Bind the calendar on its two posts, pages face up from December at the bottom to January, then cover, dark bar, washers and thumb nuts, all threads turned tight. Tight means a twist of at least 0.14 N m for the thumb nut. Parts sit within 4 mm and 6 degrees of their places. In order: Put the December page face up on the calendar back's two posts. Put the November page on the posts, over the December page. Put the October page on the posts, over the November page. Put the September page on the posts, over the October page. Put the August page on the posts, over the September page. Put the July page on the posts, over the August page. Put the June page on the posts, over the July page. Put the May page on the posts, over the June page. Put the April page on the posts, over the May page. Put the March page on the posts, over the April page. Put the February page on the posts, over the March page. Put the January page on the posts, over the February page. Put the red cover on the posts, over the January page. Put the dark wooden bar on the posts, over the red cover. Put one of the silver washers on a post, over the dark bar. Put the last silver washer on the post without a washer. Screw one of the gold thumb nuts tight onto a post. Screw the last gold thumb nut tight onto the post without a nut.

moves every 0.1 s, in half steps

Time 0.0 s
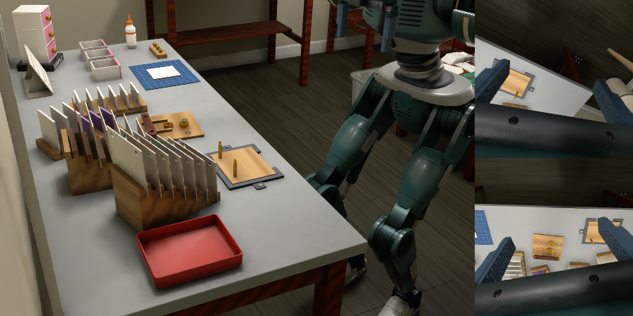C530 R523575595500600500563500422110e520534670 L567593532499600500562501422110e633550499

hold
B503500501
B512499504
B525499507
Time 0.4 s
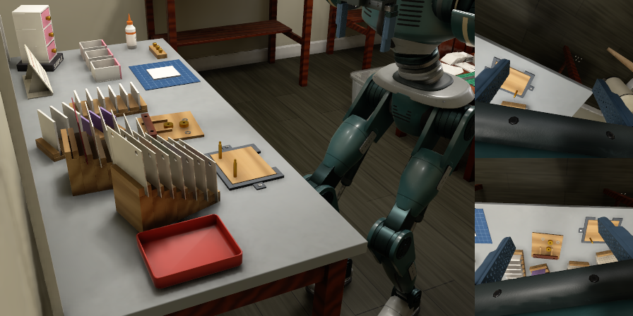C530 R521575593500600500563500423110e519534668 L565593530499600500563501422110e632550498

B537498511
B548497514
B556497517
B563497518
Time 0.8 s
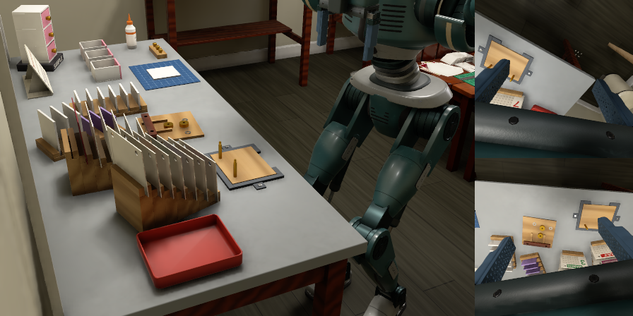C530 R505575577500600500566500425110e502534654 L552593516499600500566501425110e622550487

B567497520
B568497520
B566497520
B563497519
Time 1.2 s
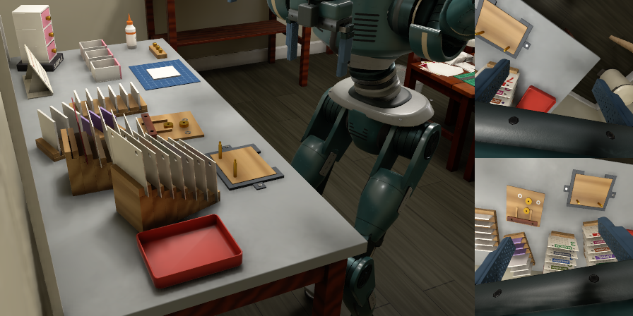C530 R485575553500600500571500429110e478534630 L535593495499600500570501429110e607550471

B558497517
B550498515
B540498512
B528499508
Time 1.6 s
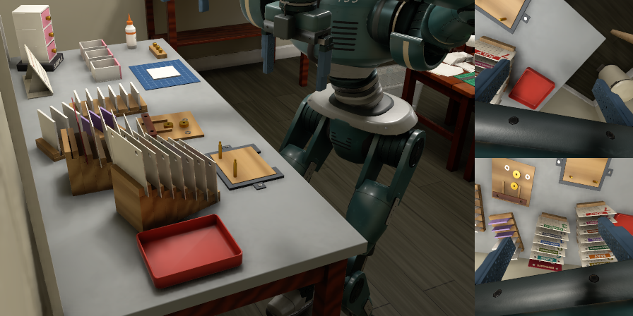C530 R472575535500600500573500432110e460534610 L524593479499600501573501432110e596550458

B515499504
hold
hold
hold
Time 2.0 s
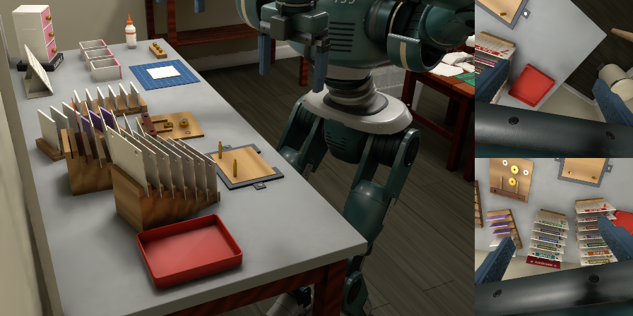C530 R471575534500600500574500432110e457534607 L524593478499600500573501432110e594550455

hold
hold
hold
hold
R501486498499510497460
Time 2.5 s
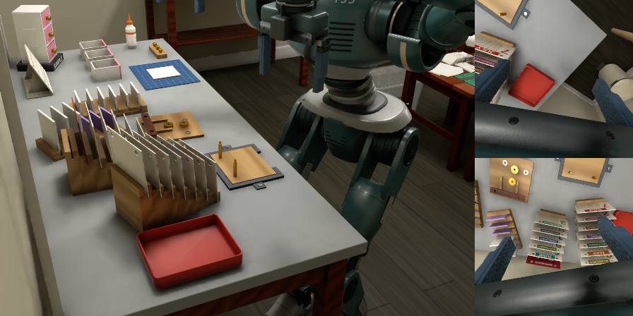C530 R471575534500600500574500432110e457534607 L524593478499600500573501432110e594550455

R499476496495520494460
R496488486492528493460
R489510476490534491460
R483530466491538489460
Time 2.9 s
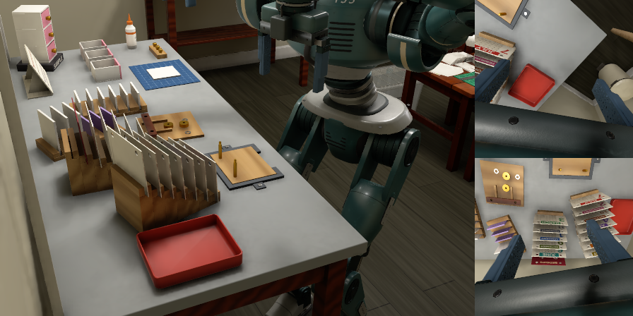C530 R470573531504600495560493420078e457534607 L524593478499600500573501432110e594550455

R481538461493538489460e493508489
R481542461493538489460e493508487
R481542461493538487460e491510487
R481542461494538486465
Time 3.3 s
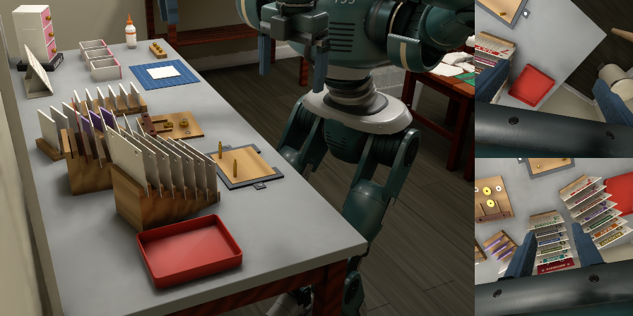C530 R466581523511599488535485407042e455536605 L524593478499600500573501432110e594550455

R481542461494538486500
R481542461494536486500
R481542461494536486500
R481542461495536484500
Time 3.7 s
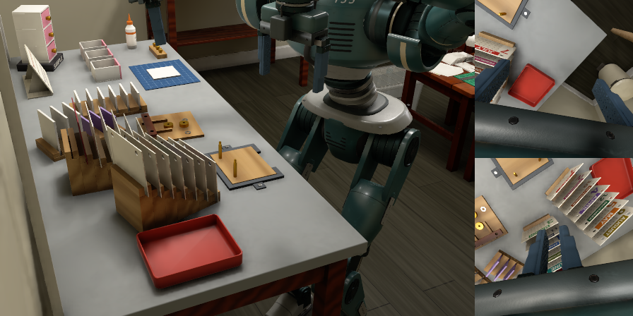C530 R462590515517597480507479403016e452539601 L523593478499600500573501432110e594550455

R481542461496538484500
R481542461497536482500e492514479
R481540459497536482500
R481540461497536482500
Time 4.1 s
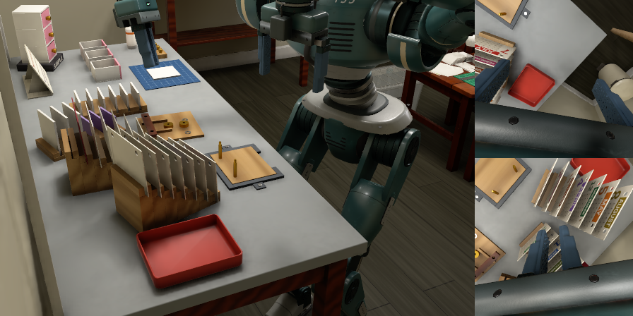C530 R458599506523594473478478405016e450543596 L523593478499600500573501432110e594550455

R481542461498536480500
R481542461498534479500
R481542461500534479500
R481540461500534479500
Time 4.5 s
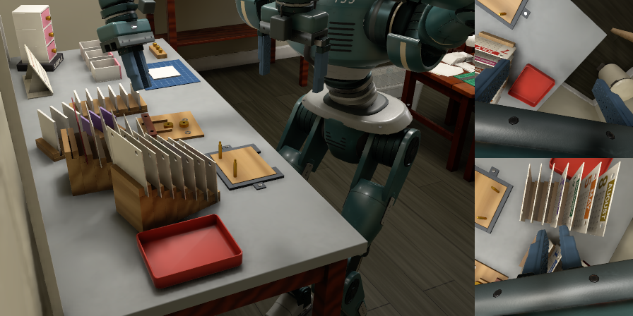C530 R454607498529590466452483414016e448549591 L523593478499600500573501432110e594550455

R481540461500534479500
R482540463501534477500
R485542468501532477500
R490542478500528479500e494524486
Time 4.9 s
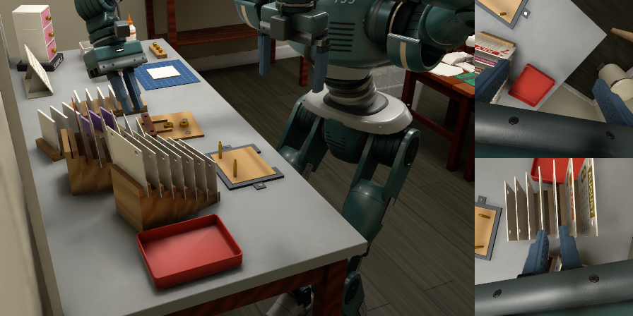C530 R450616490534585459431493428016e446555586 L523593478499600500573501432110e594550455

R495540488501524482500
R499526496501516490500
hold
hold
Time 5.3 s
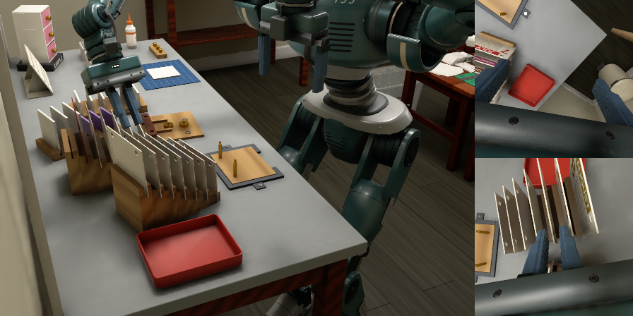C530 R450621488536582455422500437016e445558585 L523593478499600500573501432110e594550455

R500500500500500500500
hold
hold
R513512491
R527524481500498500500
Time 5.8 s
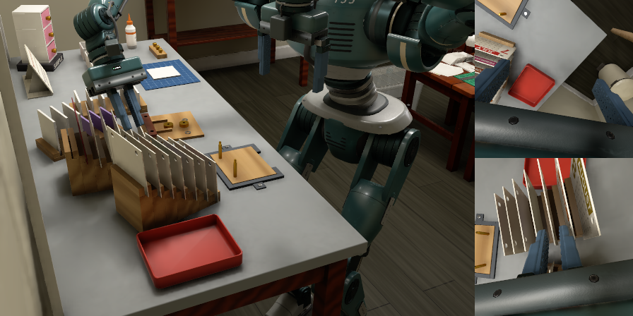C530 R451623487536582456423500437016e445558584 L523593478499600500573501432110e594550455

R530534478
R523532480
R514524488
R508512494
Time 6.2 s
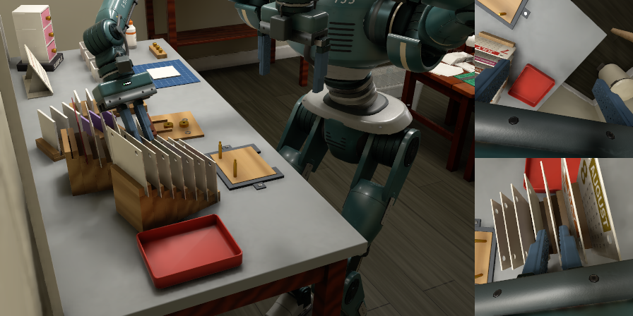C530 R455628484537582456423500436016e445561580 L523593478499600500573501432110e594550455

R503504499
R500502500
hold
R500500500500500500484
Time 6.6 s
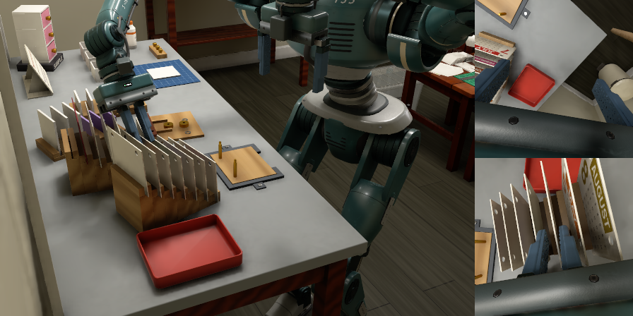C530 R456629484536582456423500436015e445561579 L523593478499600500573501432110e594550455

R500500500
hold
hold
hold
hold
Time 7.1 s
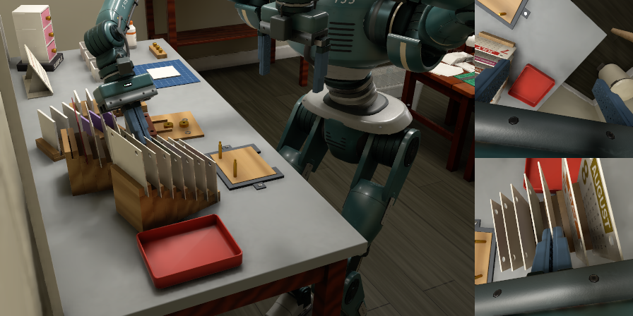C530 R456629484537582456423500436001e445561579 L523593478499600500573501432110e594550455

R500490500 L489504509499494504500
R500474500 L475508520497486510500
R500448500 L459514531497478518500
R500426500 L448516538495472522500
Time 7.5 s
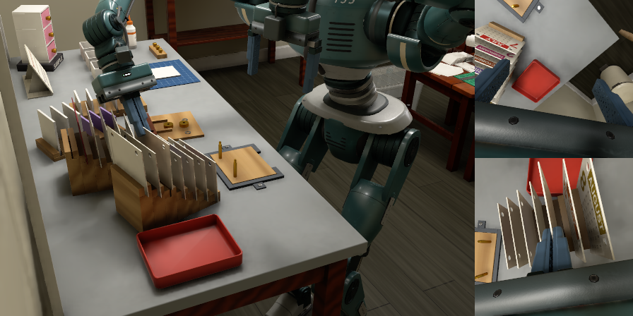C530 R456624484537582456423500436001e446559580 L519595481493600498579505439110e592550456

R499408502501502498500e513458512 L443518543497468524500
R501404509502504494500e514456515 L443518543499468525500
R506422523504508487500 L443518543500468527500
R509450538507512477500 L443518543500468527500e468484515
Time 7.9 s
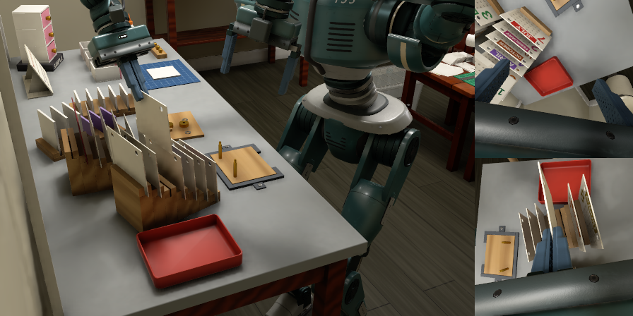C530 R457605487540581456420506440001e448551584 L505599491474596492590521461110e585548458

R509472551511516472500 L443516543502468526500e463484518
R509484557512516468500 L442516545504470526500e461486519
R511494558514518467500 L443516543506470527500
R511502554517518465500e483528549 L443516543506470529500
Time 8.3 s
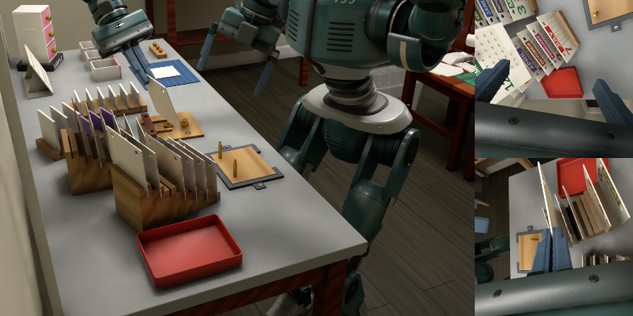C530 R459601498552574457418530452001e446551594 L493602500459590488590539482110e577545462

R511510554517516465500 L443516543508470530500
R509520553516516467500 L445516544508472528500
R509528551518514468500 L445516544510472528500
R511532547520514469500 L445516542510474528500
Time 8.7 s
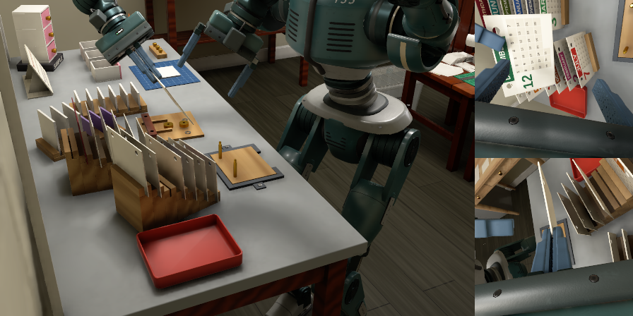C530 R460606509564566460423554466001e443557603 L482606509444581483582557503110e566544467

R507532544520512470500e488540532 L451522537512474529500
R507528540517510474500 L460526529514476529500
R506520529512506481500 L476528518511482524500
R505512516510504488500 L490524505508488515500
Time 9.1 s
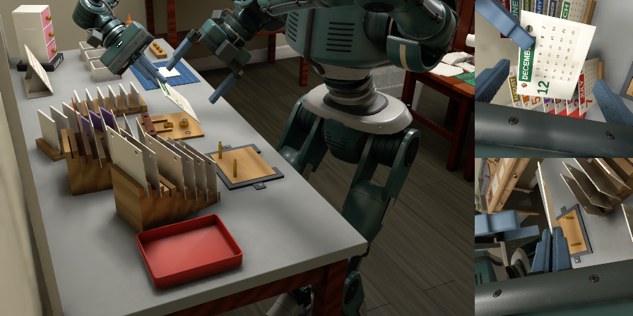C530 R462611516572558462432569478001e441564609 L474611514433572480569570519110e557548471

L500514500504494508500e493504502
R499502502
R499500502 L500500500
hold
hold
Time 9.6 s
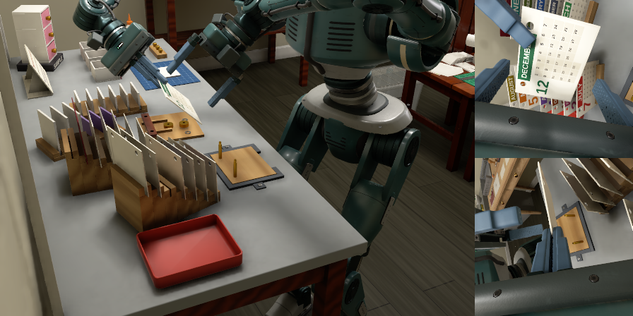C530 R462611517572558463432570479001e441564609 L474612514432571479568571521110e556548471

hold
L488508498
L476518495
L467526492
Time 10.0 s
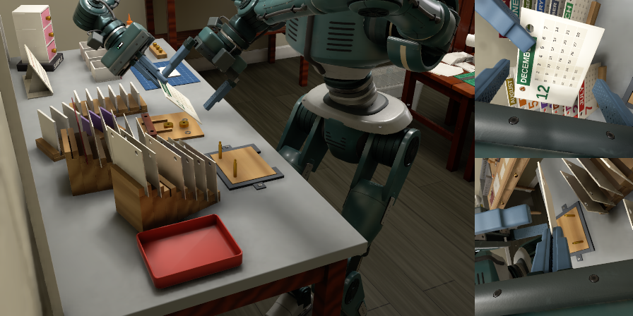C530 R462611517572558463432570479001e441564609 L472614514432571479568571521110e555550472

L467528492
L476522495
L488512498499500502500
hold
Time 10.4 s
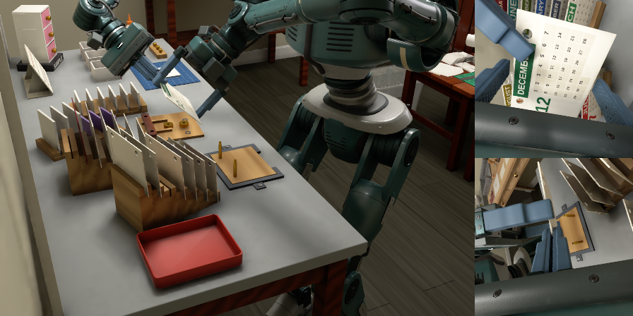C530 R462611517572558463432570479001e441564609 L467618513432570479567571521110e552553472

hold
hold
L500500500500500500485
hold
hold
